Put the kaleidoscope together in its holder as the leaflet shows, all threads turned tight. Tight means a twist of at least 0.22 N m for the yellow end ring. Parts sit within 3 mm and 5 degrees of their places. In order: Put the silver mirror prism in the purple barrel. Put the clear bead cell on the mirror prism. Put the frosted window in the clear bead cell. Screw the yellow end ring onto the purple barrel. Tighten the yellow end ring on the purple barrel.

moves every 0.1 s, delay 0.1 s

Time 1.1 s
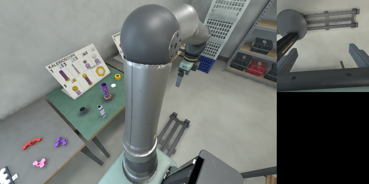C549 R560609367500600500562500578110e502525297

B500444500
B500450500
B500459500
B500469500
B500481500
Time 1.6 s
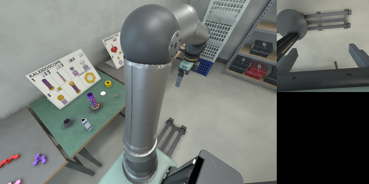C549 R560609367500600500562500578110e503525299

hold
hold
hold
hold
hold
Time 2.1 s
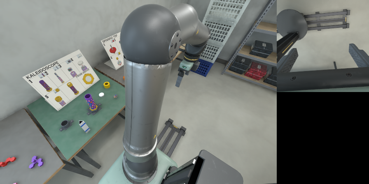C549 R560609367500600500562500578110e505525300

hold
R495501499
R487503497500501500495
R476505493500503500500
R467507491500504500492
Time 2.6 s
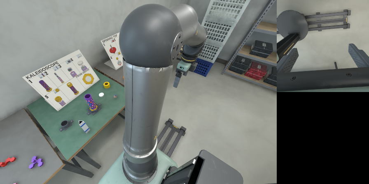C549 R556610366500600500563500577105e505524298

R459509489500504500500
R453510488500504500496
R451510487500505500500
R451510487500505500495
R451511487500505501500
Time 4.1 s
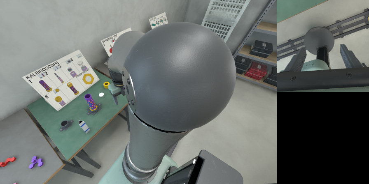C549 R477627346501600500582499557067e508523273

R451510487500505501495
R451511488500505501500
R450511488500505501495
R450511487499505501500
R451510487500505501496
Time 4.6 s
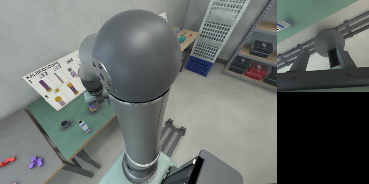C549 R450633339501600500588499548057e499522282

R451510488500505501500
R452510488500505501496
R456510489500505501500
R463508490500504500500
R474506493500502500500
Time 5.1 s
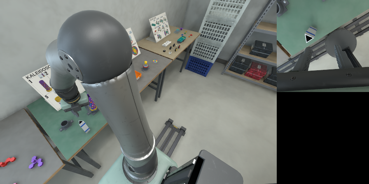C549 R424639332500600500592500540049e485525291

R484504496500501501500
R493501498500501501500
hold
R500500500
hold
R500501500
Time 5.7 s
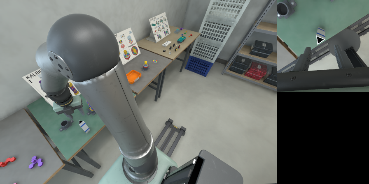C549 R418640330500600500593500538049e480526294

R500505500
R499511500
R498520500
R498528499500500500494
R498528499
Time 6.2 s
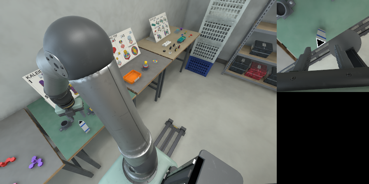C549 R417647330500600500593500538049e477527296

R499525499500499500492
R500519500
R500513500
R500506500
hold
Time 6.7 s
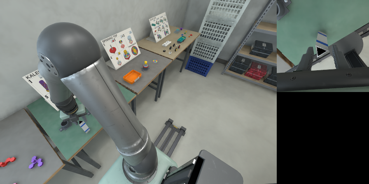C549 R417658330500600500592500539039e469531301

R500500500
R500500500500500500482
hold
hold
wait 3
R500494500
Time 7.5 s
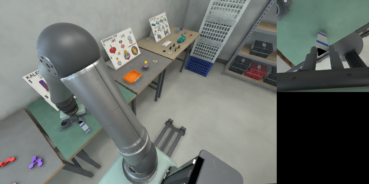C549 R417658330500600500592500539025e469531301

R500487501
R500476505
R500467511
R501460518500501500500
R500457523
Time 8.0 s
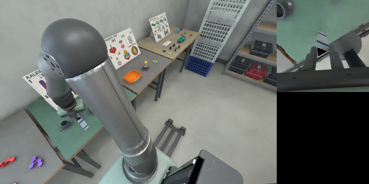C549 R417648332500600500592500539025e475528298

R498456525500500498500
R497456525501500496500
R495458527503501494500
R494462531503501493500
R493472537503500492500
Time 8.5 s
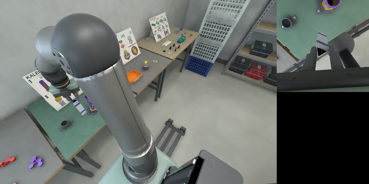C549 R416624346505600502593495537025e479527296

R494482542503500492500
R495493542503501493500
R497501537503501495500
R498506524
R500507513
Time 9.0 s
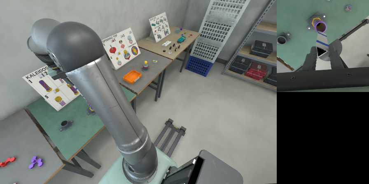C549 R413615367518598506591481536025e469533306

R500504505
R500502501
hold
R500500500
hold
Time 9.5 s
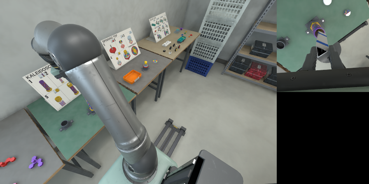C549 R413617370518598507591480536025e467534308

R499503500
R499506500501500499500
R499506501
R499504500
R499502499
R497501499
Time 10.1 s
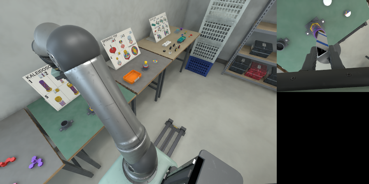C549 R413619371519598508591479536025e466535309

R496501499
R497501499
R500501500499500502500
R504502501498500505500
R507502502497500507500
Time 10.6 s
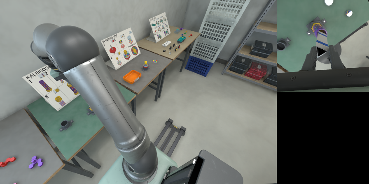C549 R412620370518598508591480536025e466535309

R509502503497500508500
R509503504497500508500
R508504504497500507500
R506503503498500505500
R505502502498500504500
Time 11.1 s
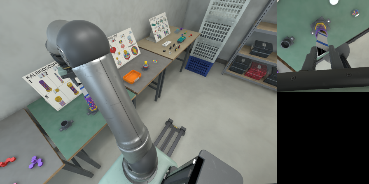C549 R416622372505600502593495536025e472532309

hold
hold
hold
hold
R500506500
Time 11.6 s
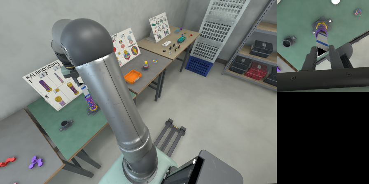C549 R417622372501600500593499536025e474532309

R500513500
R500523500
R501530500
R500534500
R500534500
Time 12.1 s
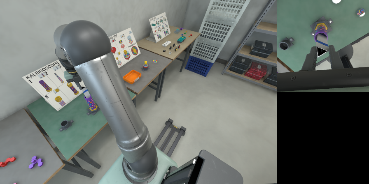C549 R417632372501600500593499536025e472534312

R500530500
R501524499
R500517499
R500512500
R500506500
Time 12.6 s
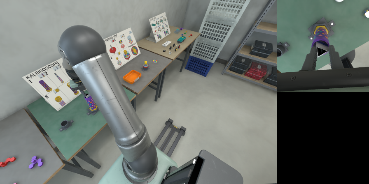C549 R417647372501600500593499536025e468537316

hold
hold
hold
R500500500500500500513
hold
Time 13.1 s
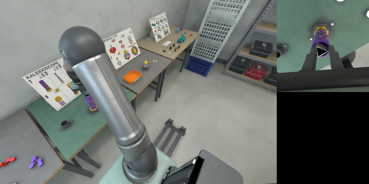C549 R418648372501600500593499536028e467538317

hold
hold
hold
hold
R500494501500500500515
R502489502500500500519
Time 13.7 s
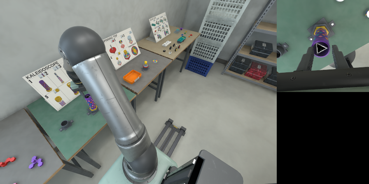C549 R418648372501600500593499536038e467538317

R512490509
R522493518
R531497525500500501500
R536502528
R536512528
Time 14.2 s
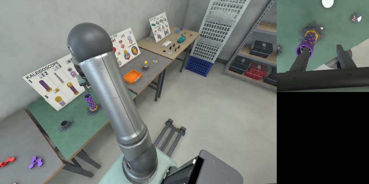C549 R428644381500600501593500536057e472536318

R532523526
R527533522499499500500
R523538519
R522540518
R521539516
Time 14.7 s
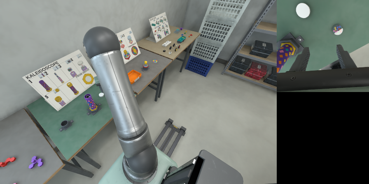C549 R444660393500600499593500537057e475542330

R519535515
R515530513
R511521509e505511515
R507512505
R503505502
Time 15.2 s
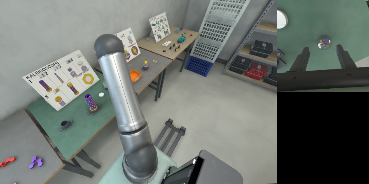C549 R453676400500600499593500537057e476552342

R501502500
hold
hold
R500503500500500500497
R500508500
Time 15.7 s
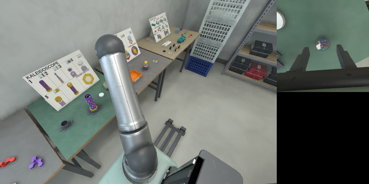C549 R453677400500600500593500537057e476552343

R500513501500500500496
R500516501501500500494
R500515500
R499510500
R500505500
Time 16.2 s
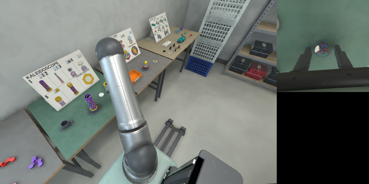C549 R453684400500600500593500537048e475556346

hold
hold
R500500500500500500481
hold
hold
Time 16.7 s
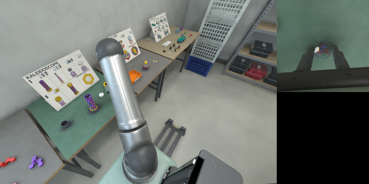C549 R453685400500600500593500537033e475557346

hold
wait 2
R500493500
R499486500500498500500
R495476496500495500500
R490467492500491500500
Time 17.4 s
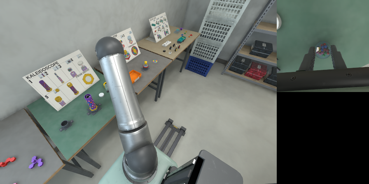C549 R453681400500600500592500539032e475555345

R484459487499486500500
R479456484499483500500
R477456482500483500500
R476457480500482500500
R474460479499480499500
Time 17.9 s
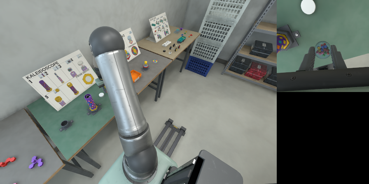C549 R443658392500600501577500564032e477543332

R470464477499479499500
R466473474500480500500
R464483471500483500500
R464493472500485500500
R468500475500487500500
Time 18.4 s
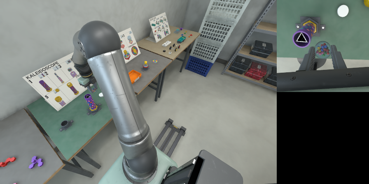C549 R424643378500600500549500587032e476536321

R479505484500491500500
R489507491499495501500
R496505497499498501500
hold
hold
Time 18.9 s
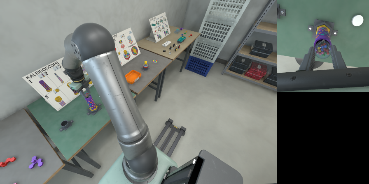C549 R416645372500600500538500592032e473537320

R500503500
R500506500
R500507500
R500507500
hold
hold
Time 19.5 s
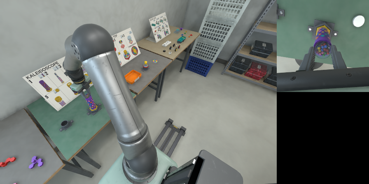C549 R416647372500600500538500592032e472538321

hold
R500500500500500500515
hold
hold
hold
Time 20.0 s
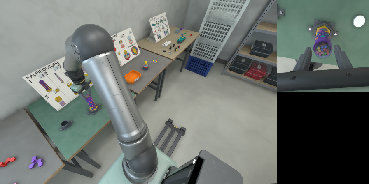C549 R416648372500600500538500592047e472538321

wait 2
R500495500500499500507
R501489502500499500517
R503483511500498500500
R504482523500495500500
R506487537500493500500
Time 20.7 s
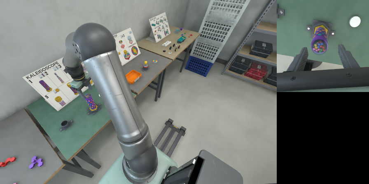C549 R417642375500600500536500593064e473537321

R508496546500492500500
R509510546500490500500
R508523540500490500500
R505537528501490500500
R503546518501491500500
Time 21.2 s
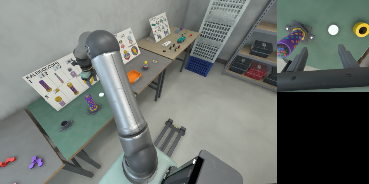C549 R422647398500600499519501598064e473546334

R502549513501491500500
R502549513501491500500
R502544511500493500500
R502537510500494500500
R502526507501495500500
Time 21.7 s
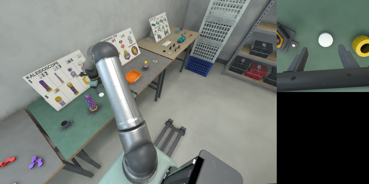C549 R423672405500600499503501600064e470560347

R501516504
R500507502500499501500
hold
R500500500500500500500
R500500499
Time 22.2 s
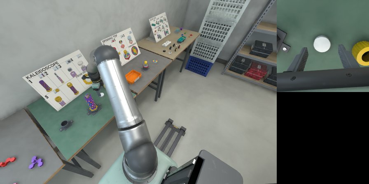C549 R423679407500600500499500600064e469565351

hold
hold
R500504500500500500497
R499508500500500500493
R499513500
